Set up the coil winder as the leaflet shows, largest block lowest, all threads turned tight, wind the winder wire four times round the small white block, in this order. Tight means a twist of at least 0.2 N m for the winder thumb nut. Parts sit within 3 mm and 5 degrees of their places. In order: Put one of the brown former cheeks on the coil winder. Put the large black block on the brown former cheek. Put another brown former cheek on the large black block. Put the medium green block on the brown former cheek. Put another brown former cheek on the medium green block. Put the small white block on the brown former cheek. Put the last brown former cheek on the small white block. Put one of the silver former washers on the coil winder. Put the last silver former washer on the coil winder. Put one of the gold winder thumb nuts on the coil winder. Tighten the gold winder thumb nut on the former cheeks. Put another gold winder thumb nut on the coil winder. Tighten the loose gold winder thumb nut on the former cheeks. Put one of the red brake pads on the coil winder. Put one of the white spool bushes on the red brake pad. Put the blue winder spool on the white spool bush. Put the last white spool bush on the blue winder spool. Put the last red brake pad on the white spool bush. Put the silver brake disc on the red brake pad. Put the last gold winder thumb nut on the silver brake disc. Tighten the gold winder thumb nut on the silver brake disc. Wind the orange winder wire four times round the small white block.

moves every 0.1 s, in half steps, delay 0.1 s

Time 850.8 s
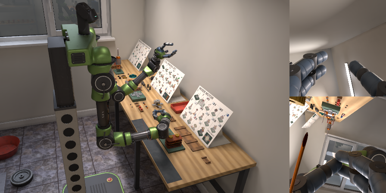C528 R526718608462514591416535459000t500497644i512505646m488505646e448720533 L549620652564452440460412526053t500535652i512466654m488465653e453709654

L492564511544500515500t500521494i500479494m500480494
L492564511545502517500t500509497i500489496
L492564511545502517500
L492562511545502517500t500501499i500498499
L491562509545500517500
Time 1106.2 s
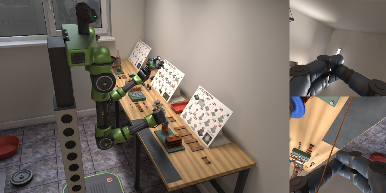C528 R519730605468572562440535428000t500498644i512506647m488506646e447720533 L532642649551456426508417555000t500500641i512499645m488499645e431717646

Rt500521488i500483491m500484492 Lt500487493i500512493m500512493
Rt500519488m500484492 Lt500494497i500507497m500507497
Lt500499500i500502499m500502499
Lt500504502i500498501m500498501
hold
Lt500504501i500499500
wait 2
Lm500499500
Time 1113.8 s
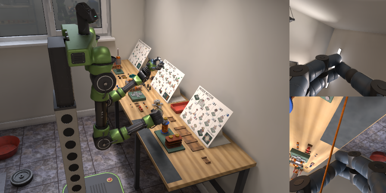C528 R515734608467571562438533429000t500503642i512504646m488505645e443720531 L532644648551457426508416554000t500505644i512497646m488497646e430718646

R469542548509512522500 L506518481501500502500
R471546549510512524500 L508524476
R474546550509512527500t500507496i500490496m500490496 L509534470504502503500
R476548549509512527500t500502498i500494497m500495498 L511544465505502502500
R478552543509510527500t500497500i500498499m500498499 L512556462506502503500
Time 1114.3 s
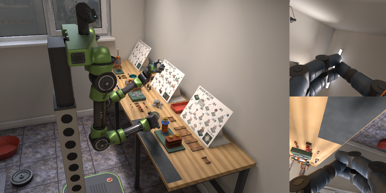C528 R508743618462562569428527436000t500502642i512504646m488505646e440719529 L534648644552457426508416554000t500505644i512497646m488497646e429718645

R479558538510510524500t500495501i500501500m500501500 L511566460506502503500
R483562532507508521500t500497501 L508574464507502501500
R486564530502508517500 L507574469506500499500
R498554535498508510500 L505568484505498497500
R508542541498508505500t500499500 L504558498505498497500t500498500
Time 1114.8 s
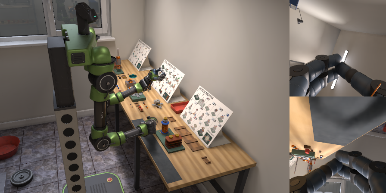C528 R505754626457551574421518442000t500498643i512505646m488506646e442719529 L536661637551461423510414550000t500505644i512497646m488497646e426719643

R516524544498506501500 L503540510
R519510540498506496500 L501522515
R514500527 Lt500499500i500502499m500502499
hold
R500498504
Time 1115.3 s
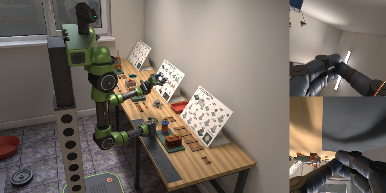C528 R507760634459552575418516445000t500498643i512505646m488506646e447720532 L537669638552462423509413548000t500504644i512496647m488496647e426719643

hold
hold
hold
hold
hold
hold
hold
hold
Rm500499500
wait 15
Ri500499500
hold
hold
hold
hold
hold
hold
hold
hold
hold
hold
hold
hold
hold
hold
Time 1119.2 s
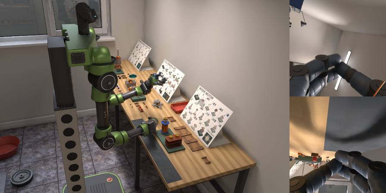C528 R508759635460552576418516445000t500497643i512505646m488505646e447720532 L537669638551462423509413548000t500504644i512496647m488496647e426719643

hold
hold
hold
hold
hold
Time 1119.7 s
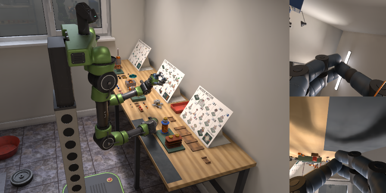C528 R508759635460552576418516445000t500497643i512505646m488505646e447720532 L537669638551462423509413548000t500504644i512496647m488496647e426719643

hold
hold
hold
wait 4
L495504498507498496500
L489508497515496490500
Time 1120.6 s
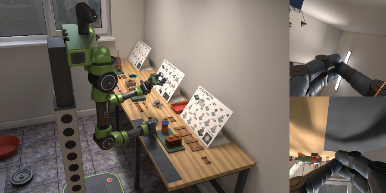C528 R508759635460552576418516445000t500497643i512505646m488505646e447720532 L537669638551462423509413548000t500504644i512496647m488496647e426719643

L481514494526492484500
Ri500501500 L477516494532490479500
L476520492535488477500
L476520492536488474500
L477522490536488474500
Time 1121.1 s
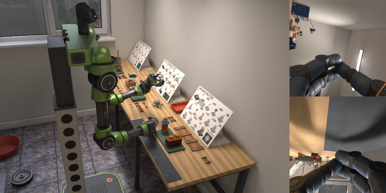C528 R508759635460552576418516445000t500497643i512505646m488505646e447720532 L534673637553471420495405531000t500504644i512496647m488496647e426719643

L477522490537488476500
Rm500499500 L478524489540490477500
Ri500499500 L480526488540494477500
L482528487541496479500
L483528489541498479500
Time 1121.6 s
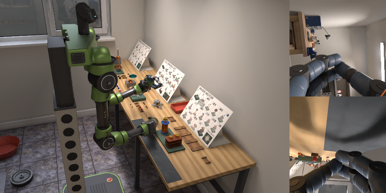C528 R508759635460552576418516445000t500497643i512505646m488505646e447720532 L529678635554483418477403505000t500504644i512496647m488496647e426719644

L483528489542498480500
L485528488543498479500
L485530488543496479500
L486530487541496479500
L487526489535498481500
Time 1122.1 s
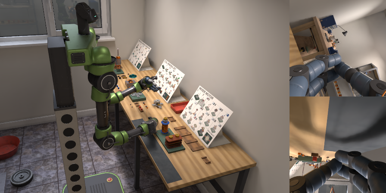C528 R508759635460552576418516445000t500497643i512505646m488505646e447720532 L527685633555500417464410476000t500504644i512496647m488496647e427718645

L490522489530498484500
hold
hold
hold
L497500499
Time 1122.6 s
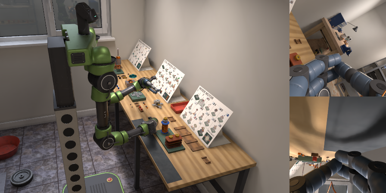C528 R508759635460552576418516445000t500497643i512505646m488505646e447720532 L525689631557508418457418462000t500504644i512496647m488496647e426718645

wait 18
L497500499502500499500
L495506503506498499500
L490512507510496497500
L485522515515494494500
L482530518517494493500
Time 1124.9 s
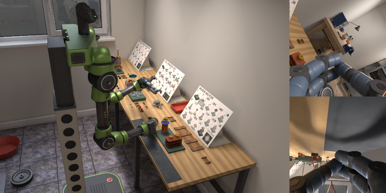C528 R508759635460552576418516445000t500497643i512505646m488505646e447720532 L525690632558510419457420459000t500504644i512496647m488496647e426718645

L482536521520492492500
L482538521520492492500
L483538520518492491500
L485540519514492493500
L486542516511492494500
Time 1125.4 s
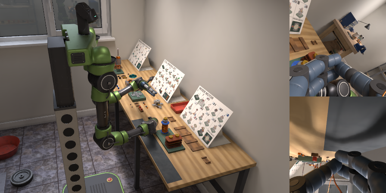C528 R508759635460552576418516445000t500497643i512505646m488505646e447720532 L522698637563517424455429447000t500504644i512496647m488496647e423719644

L488542515509492495500
L489538513507492496500
Rt500502501 L491532509
Rt500510497i500494497m500494497 L494522505504496500500
Rt500517491i500487493m500487493
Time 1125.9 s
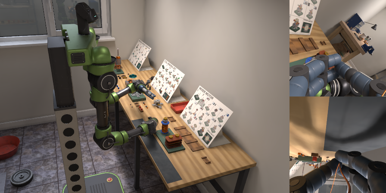C528 R508759635460552576418516445000t500498644i512505646m488505646e447720532 L520706640567518428455433441000t500504644i512496647m488496647e419719642

Rt500520488i500484491m500484491
Rm500485492 L497498499500500500500
hold
Rt500516490
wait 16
L502490495495500503500
L505478488488502504500
L510466484481504508500
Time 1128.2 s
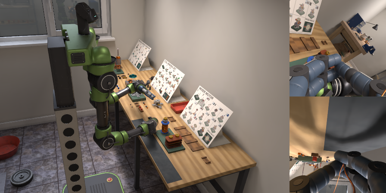C528 R508759635460552576418516445000t500502642i512504645m488504645e447720532 L520706640567519429456432441000t500504644i512496647m488496647e419719642

L512456480478506509500
L516450478474506511500
L516448478473506512500
L517448480471506513500
L518448484468506512500
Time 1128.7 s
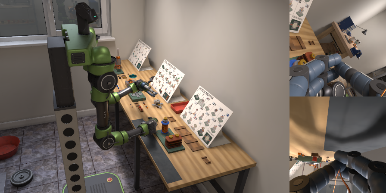C528 R508759635460552576418516445000t500502642i512504645m488504645e447720532 L523697636563512424460420455000t500504644i512496647m488496647e421719643

L519450488466506513500
Rt500512492i500486493m500487493 L519454492464508517500
Rt500507495i500491496m500491496 L516458496460508519500
Rt500502498i500495498m500496498 L515460499458508520500
Rt500497501i500501500m500501500 L516460501457508521500
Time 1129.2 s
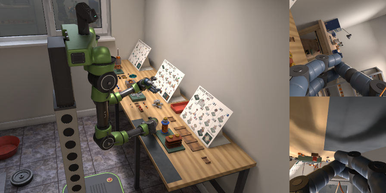C528 R508759635460552576418516445000t500501642i512504645m488504645e447720532 L527687634559499419468408478000t500504644i512496647m488496647e424719644

Rt500496502m500502501 L517460502457508521500
Ri500501500 L518460504457508521500
Ri500501500 L519460506457510521500
Rt500497500m500501500 L522462507458510520500
L523462510459510521500
